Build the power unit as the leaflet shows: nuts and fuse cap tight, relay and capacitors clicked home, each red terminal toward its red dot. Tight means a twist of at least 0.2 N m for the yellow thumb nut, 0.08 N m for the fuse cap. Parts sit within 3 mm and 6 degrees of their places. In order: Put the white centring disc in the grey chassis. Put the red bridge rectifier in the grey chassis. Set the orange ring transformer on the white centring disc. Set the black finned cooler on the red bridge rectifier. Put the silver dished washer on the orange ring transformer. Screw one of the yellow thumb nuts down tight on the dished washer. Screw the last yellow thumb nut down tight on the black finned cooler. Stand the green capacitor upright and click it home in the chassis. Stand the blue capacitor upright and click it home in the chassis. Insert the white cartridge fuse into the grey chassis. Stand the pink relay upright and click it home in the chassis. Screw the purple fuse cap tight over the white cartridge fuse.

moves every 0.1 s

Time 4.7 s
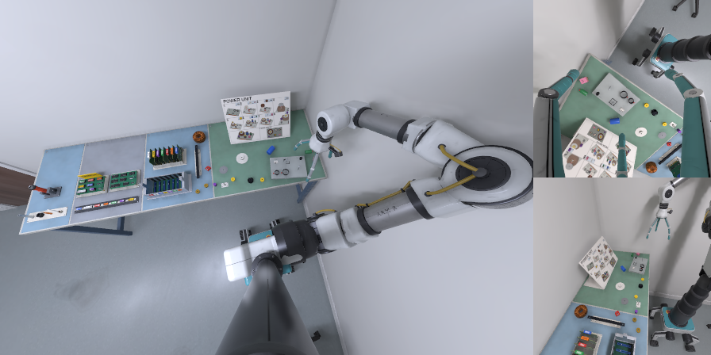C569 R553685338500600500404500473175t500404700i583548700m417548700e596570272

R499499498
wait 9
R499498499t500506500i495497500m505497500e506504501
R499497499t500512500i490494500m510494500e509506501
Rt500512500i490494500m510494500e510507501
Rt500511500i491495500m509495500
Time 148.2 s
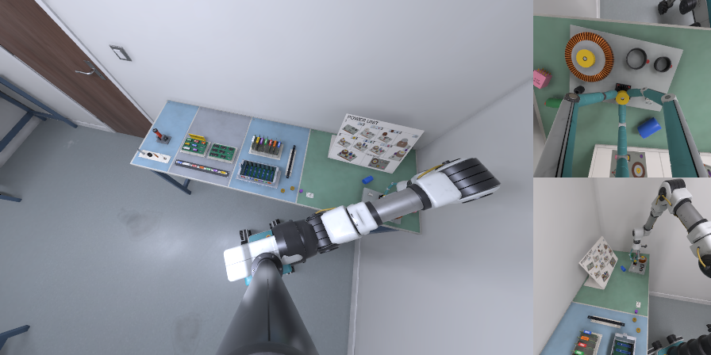C569 R674750312499600500424499565020t500484699i516508700m486508699e623604285

R498498500500565499500
R499498500501562500500t500509497i486495496m511494496
R499498500501548500500t500503499i496498499m504498499
R499498500501528500500t500499500i501500500m500501500
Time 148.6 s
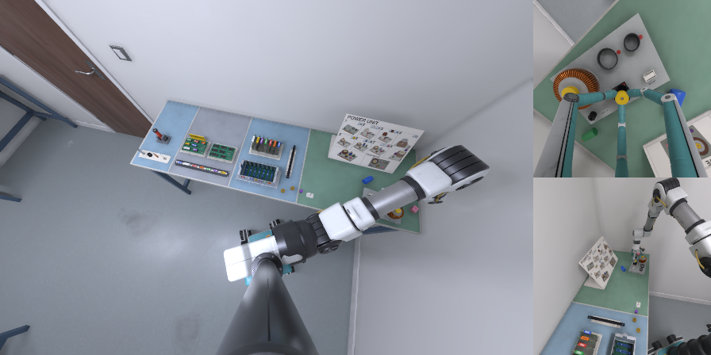C569 R674750312500600500496500600021t500483699i515507700m486507699e620604292

R498498499500493500500i501501500m499501500
R498499499500463500500t500499500i501502500m498501500
R499499499500443500500t500499500i502502500m498502500
R499499498500436500500t500498500i503502500m497502500
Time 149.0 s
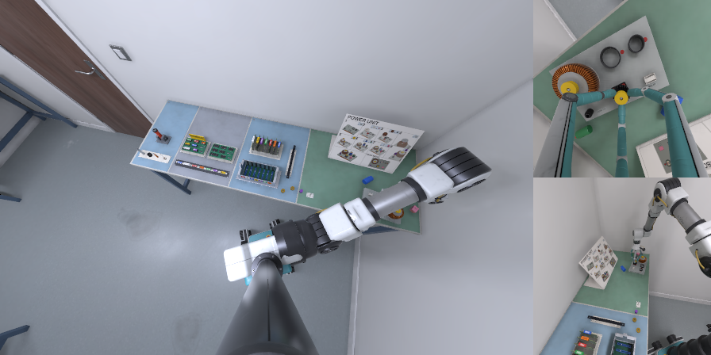C569 R674750312500600500479500598026t500480699i517509700m484509699e621603289

R500499499500434500500
R499499498500434500500m498501500
R499498499500434500500t500499500i501501500
R499498498500434500500m499501500
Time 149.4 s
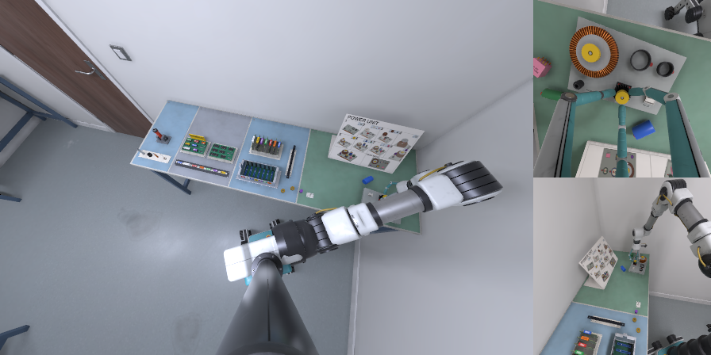C569 R674750312499600500411499546031t500478699i520510700m481511700e625605281

R499499499500434499500i500501500
R499499499500434500500
R499499499500434500500
R499498499500434500500
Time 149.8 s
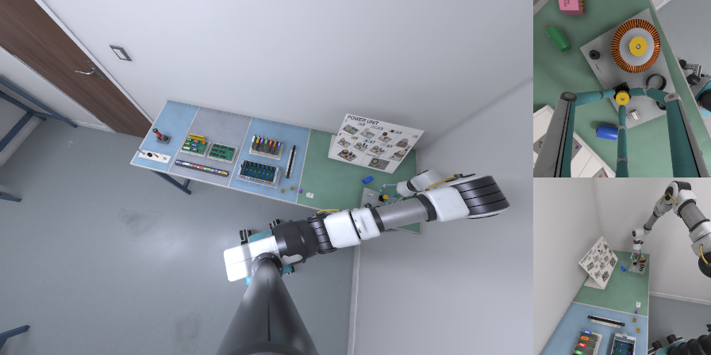C569 R674750312499600500405499469033t500478699i520511700m481511700e628607273

R499499499500434500500
R499498499500434500500
R499499499500435500500
R499499499500435500500
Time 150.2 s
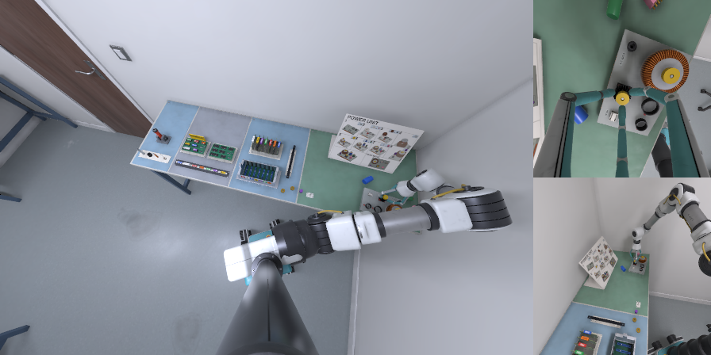C569 R674750312499600500455500411033t500478699i520511700m481511700e631610266

R499499499500434500500
R499498500500434500500
R499498500500434500500
R499499500500434500500
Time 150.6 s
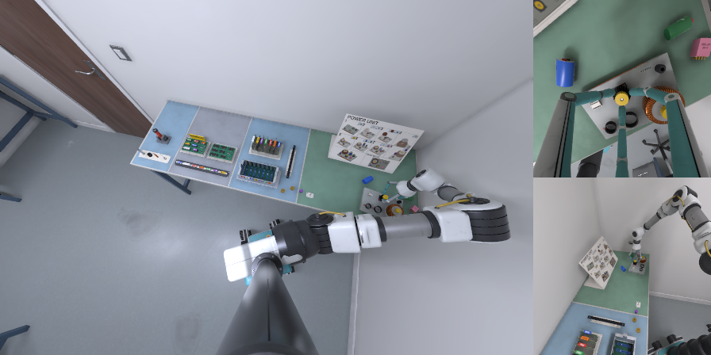C569 R674750312499600500531500405033t500478699i520511700m481511700e633614260

R498499500500434500500
R498499499500434500500
R499498499500434500500
R499498499500434500500
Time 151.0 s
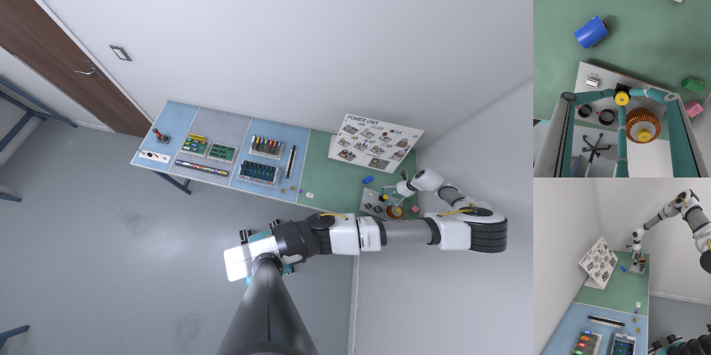C569 R674750312500600499589500455033t500478699i520511700m481511700e635618254

R499498500500434500500
R498499499500438500500
R499499500500456500500
hold
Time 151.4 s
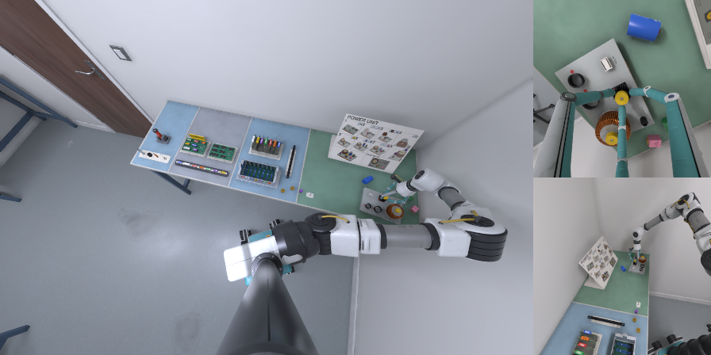C569 R674750312500600500597500525033t500478699i520511700m481511700e636622250

hold
Rt500502500i497498500m502498500
Rt500505500i495497500m504497500
Rm504497500
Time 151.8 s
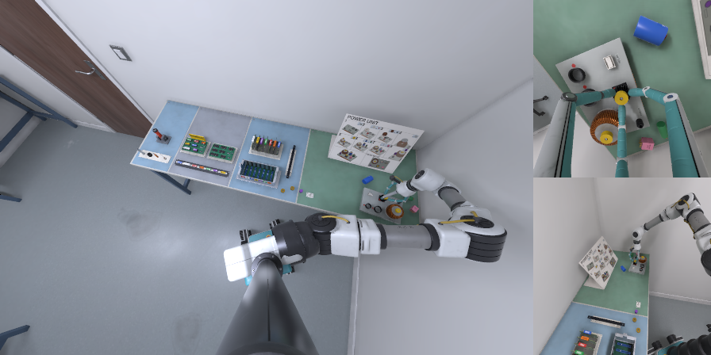C569 R674750312500600500595500531028t500480699i517510700m482510700e636622250

Rt500505500i495497500m505498500
Rt500499500i495497500m505498500
Rt500503499i496498499m503498499
Rt500508497i491495496m509495496
Rt500513496i486492494m514492494
Rt500514496i485491494m516491494
Rt500513496i485491494m515491494
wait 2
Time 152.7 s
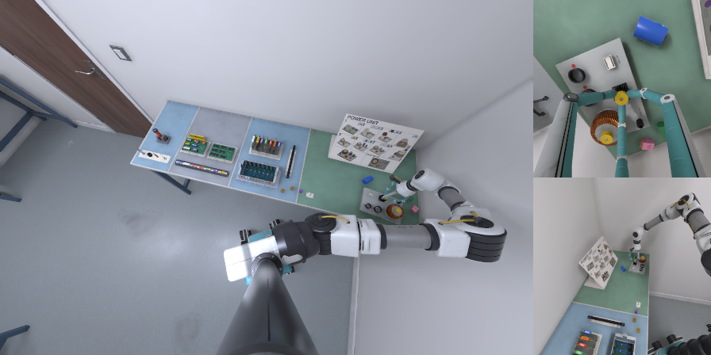C569 R674750312500600500595500531021t500482699i513508699m485508699e636622250

R499498499500521499500i486490494
R499498499500542499500
R499498499500559500500
R498498499500564500500i484492494
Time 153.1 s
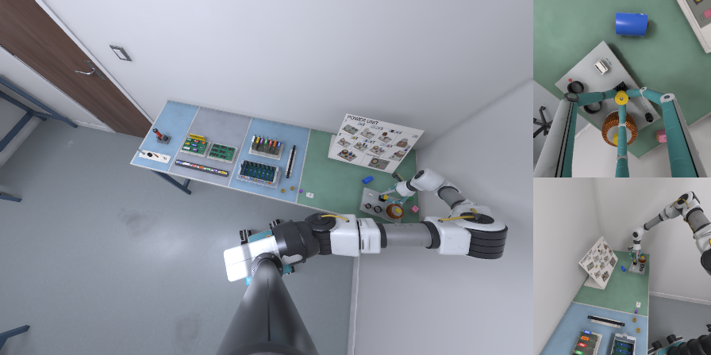C569 R674750312500600499600500493021t500482699i515507699m487509699e635620252

R498498499500565500500
R498498499500565500500i484493494m513489495
R498498500500565500500
R498498500500565500500
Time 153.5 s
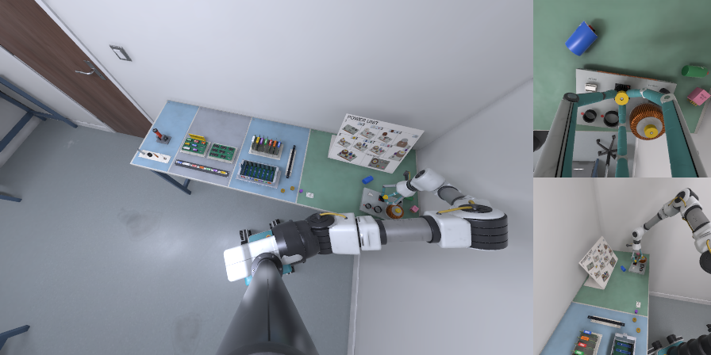C569 R674750312499600499567500425021t500483699i514507699m486508699e634616257

R498498499500565499500
R498498499500565499500
R498498500500565499500
R498498500500565500500
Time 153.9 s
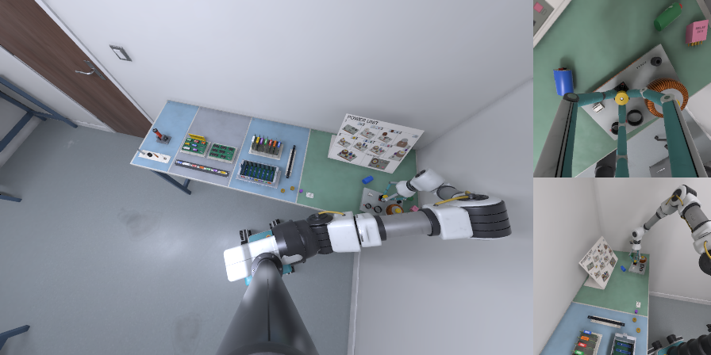C569 R673751312500600499495499400021t500483699i514508699m486508699e632612263

R498498500500565500500
R498498500501565500500
R498498500500565500500
R498498500500564500500
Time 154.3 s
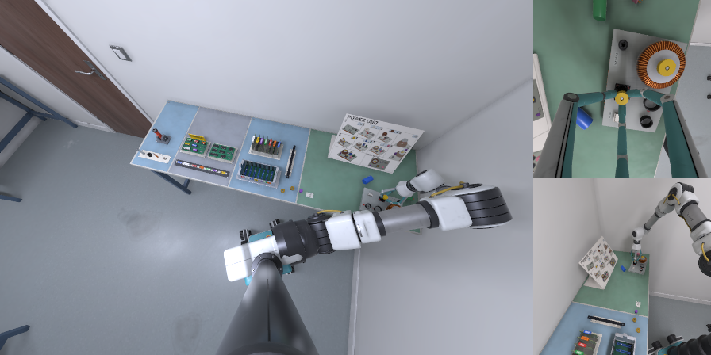C569 R673751312499600500427499432021t500483699i514508700m486508699e630608269

R498498500500564500500
R498498501500565499500
R498498500500565499500i483492493m512489494
R498498501500565500500
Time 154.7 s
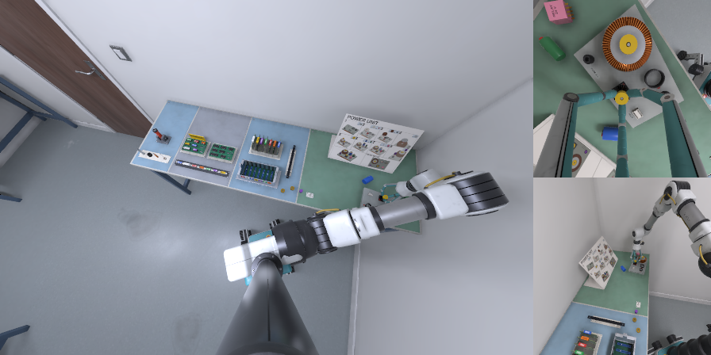C569 R673751312500600500400500502021t500482699i515507699m486508699e626606277

R498498501500564500500
R499498501500564500500
R499498501500564499500
R499498501501565499500
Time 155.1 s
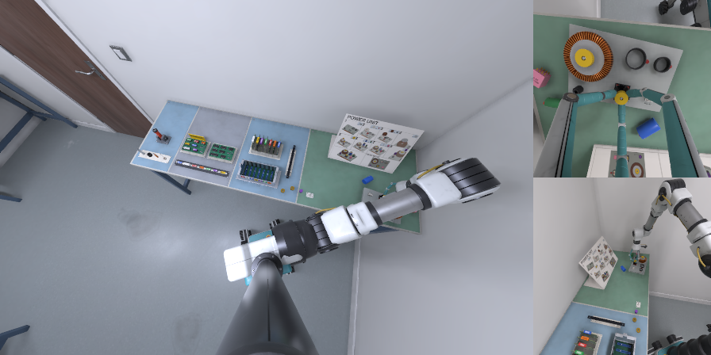C569 R673751312500600500430500571020t500482699i514507699m486507699e623604285

R499498501501565500500
R499498500501562500500t500509497i488495496m510493496
R499498500500548500500t500503499i496498499m503498499
R499498500500528500500t500499500i501500500m500501500
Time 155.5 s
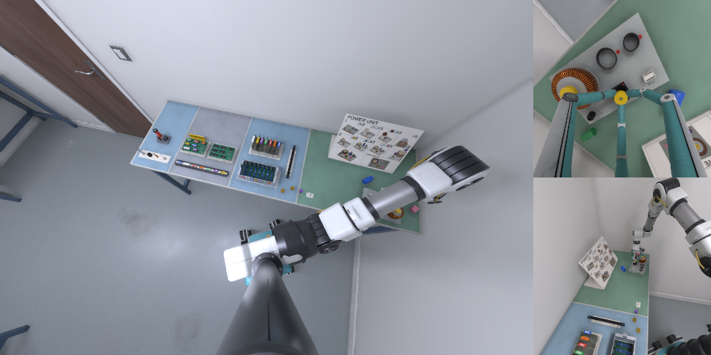C569 R673751312500600500495500600022t500481699i514507699m485507699e620604292

R499498500500493500500i501501500m499501500
R499498499500463500500t500499500i502502500m499501500
R499499498500443500500t500499500i502502500m498501500
R499499498500436500500t500499500i503502500m498501500
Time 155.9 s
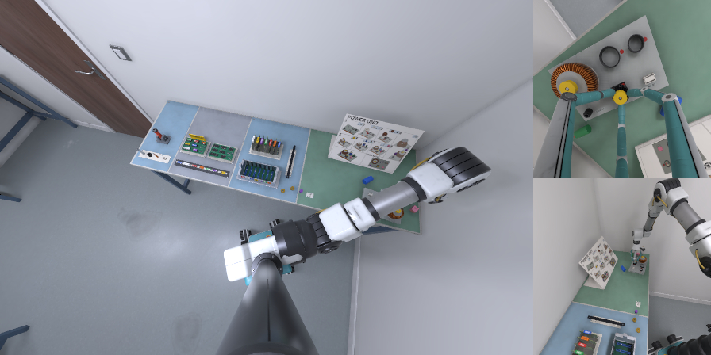C569 R674750312500600500469500595026t500478699i516508699m484508699e621604290

R499499498500434500500m498501500
R499499498500434500500
R499498498500434500500i502501500m498501500
R499498499500434500500i501502500m498502500
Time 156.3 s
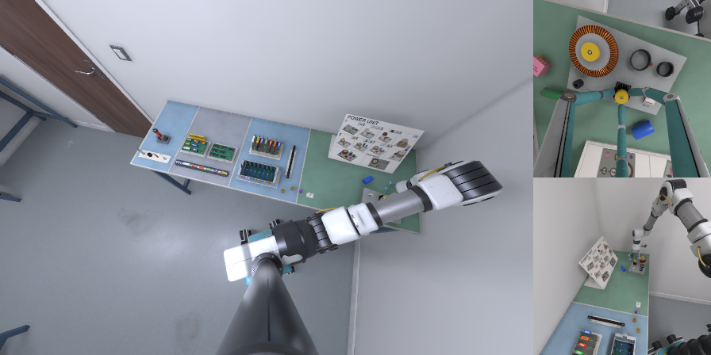C569 R674751312500600500411499545030t500477699i519509699m482509699e625605281

R499498499500434500500
R499499499500434500500
R499499498500434500500
R499499499500434500500
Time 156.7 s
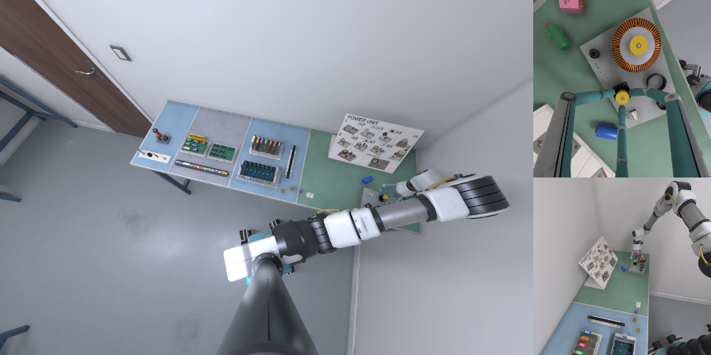C569 R673751312499600500405499468033t500477699i519511699m480511699e628607273

R499498499500435500500
R499498499500435500500
R499498499500434500500
R499499499500434499500
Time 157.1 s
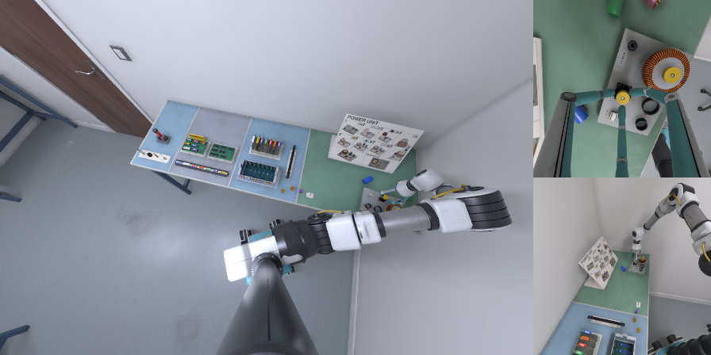C569 R673750312499600500455500411033t500477699i519511699m480511699e631610266

R499499499500434499500
R498499499500435500500
R499498499500434500500
R499498499500434500500
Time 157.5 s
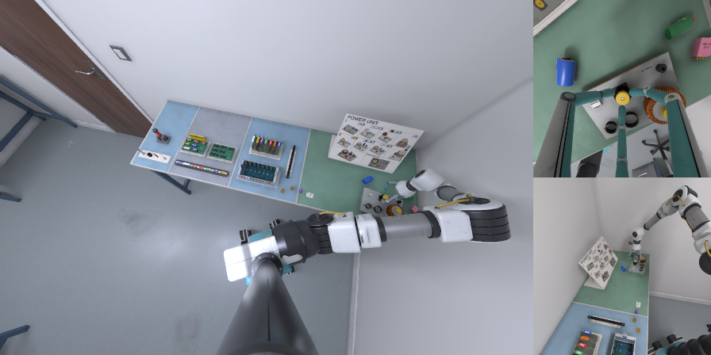C569 R673751312500600500532500405033t500477699i519511699m480511699e633614260

R499498499500434500500
R499499499500434500500
R498499499499434500500
R498499500500434500500
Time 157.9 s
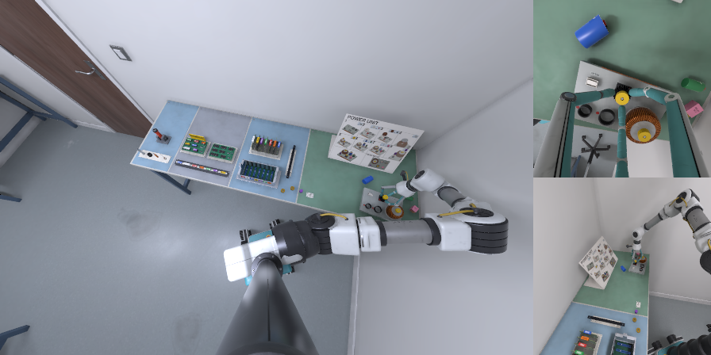C569 R673750312500600500590500456033t500477699i519511699m480511699e635618254

R499498500500434500500
R499498499500438500500
R499498499500456500500
hold
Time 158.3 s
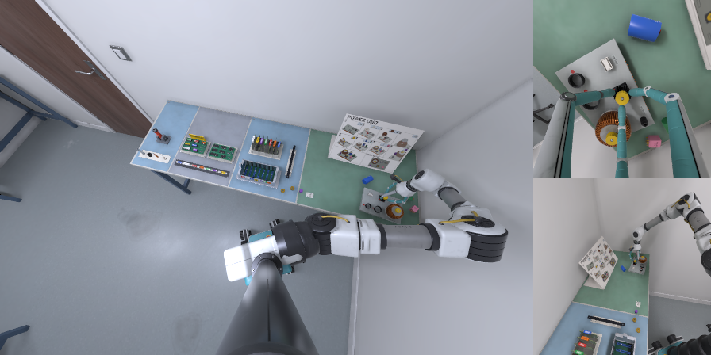C569 R673750312500600500597500526033t500477699i519511699m480511699e636622250

hold
Rt500503500i498499500m502499500
Rt500505500i496498500m504498500
Rt500505500i496498500m504498500
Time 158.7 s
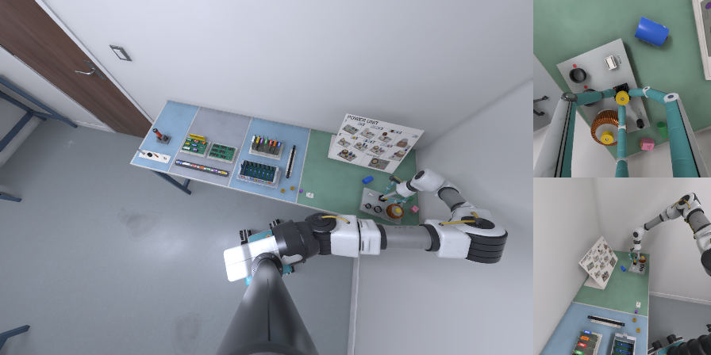C569 R673750312500600500595500532028t500480699i517510699m482510699e636622249

Rt500505500i496498500m504498500
Rt500505500i496497500m504498500
Rt500501500i499499500m501499500
Rt500505498i493496497m507496497
Rt500510496i487493495m513493495
Rt500513496i484491494m516491494
Rt500512496
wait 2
R499499500500521499500t500515495i480489492m519488492
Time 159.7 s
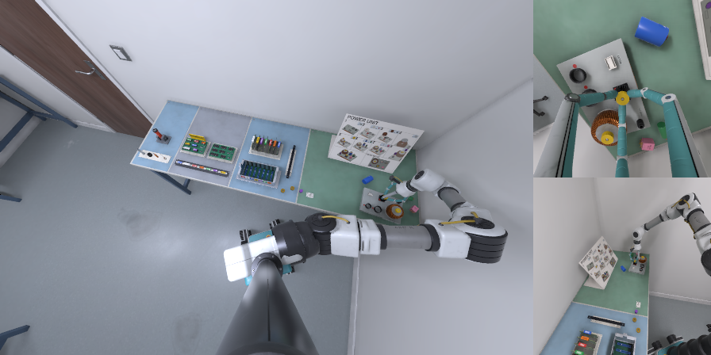C569 R673750312500600500595500531020t500485699i515509699m486509699e636622250

R499499500500543499500t500516494i479488491m520488491
R499498501500559500500
R499498501500564500500m520487492
R500498501500565500500
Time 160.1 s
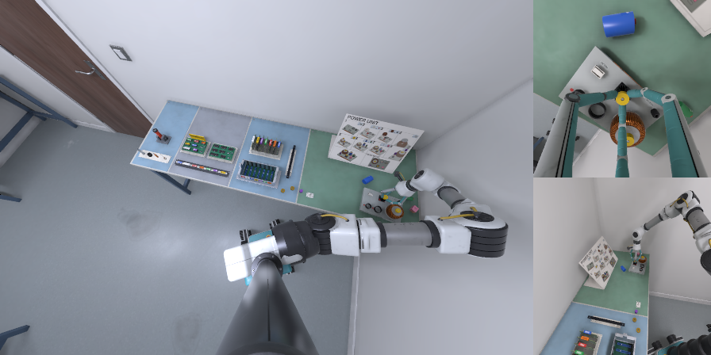C569 R673750312500600500597500475020t500485699i514508699m486509699e635619253

R499498500500565500500
R499498500500565500500e498497515
R499498500500565499500
R500498500500565499500
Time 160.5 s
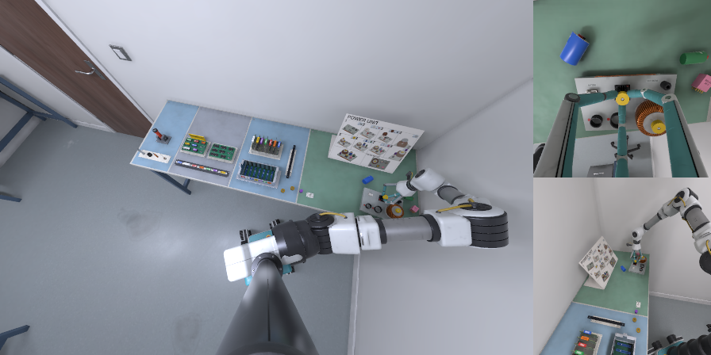C569 R673750312500600499559500420020t500485699i514509699m485509699e634615258

R500498500500565499500
R500498500500565500500
R500498500501565500500
R500498500501565500500
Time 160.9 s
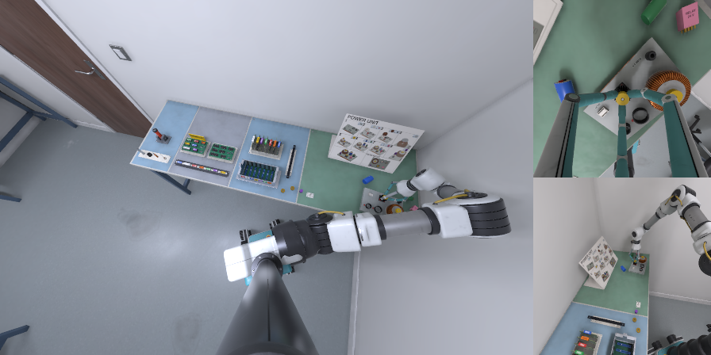C569 R674750312499600499486499401020t500485699i514509699m485509699e632612264

R499498500500565499500
R499498500500564500500
R499498500500564500500
R499498500500565500500
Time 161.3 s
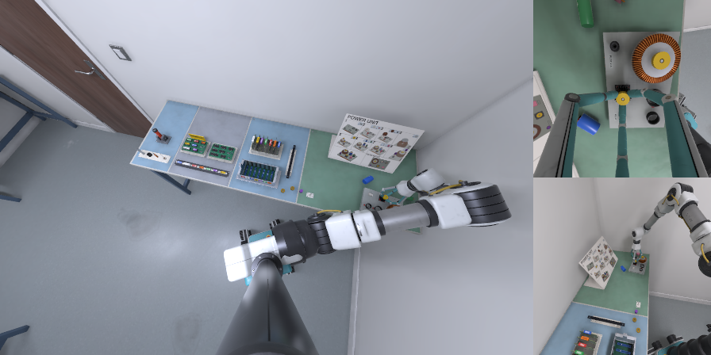C569 R674750312499600500416499446020t500485698i515509699m486509699e630608270

R499498499500565499500
R499498500500565499500
R499498500500565499500
R499498500500565500500t500515495i478489491m520486491
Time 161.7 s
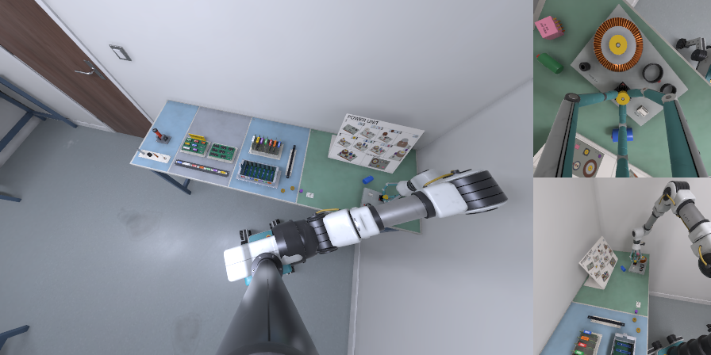C569 R674750312500600500402500521020t500485698i515508699m487509699e626605278

R499498499501564500500
R498498500501564500500
R498498500500564500500
R498498500500565500500i476490491m518487492
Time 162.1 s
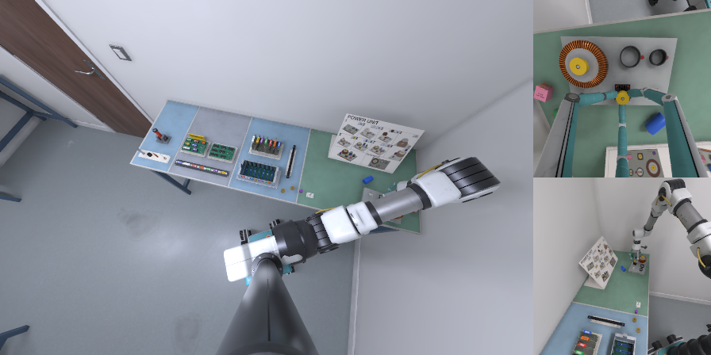C569 R674750312500600500444499583020t500485699i515508699m487508699e623604286

R498499500500562500500t500512496i482492493m514490494
R498498500500548500500t500504499i494497498m505497498
R498498500500528500500t500500499i501500500m500501500
R499498500500494500500t500499500i502501500m499501500
